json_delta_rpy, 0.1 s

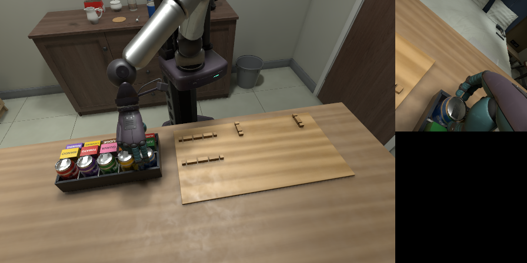R 479 -381 100, 1 0 -100, 94 -34 1, 45, tips 15 14 124, 24 74 125, 6 74 126, -10 43 56, -22 42 51. Base. Camera 905 -419 623, -59 31 -74, 49 87 -3

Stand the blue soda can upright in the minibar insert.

{"arm": {"position": {"x": -0.6, "y": 0.4, "z": 11.3}, "grip": 0.53, "thumb": {"thumb_x": -0.1, "thumb_y": -2.4, "thumb_z": -0.1}, "index": {"index_x": -0.1, "index_y": 2.3, "index_z": -0.1}, "middle": {"middle_x": 0.0, "middle_y": 2.2, "middle_z": 0.0}}}
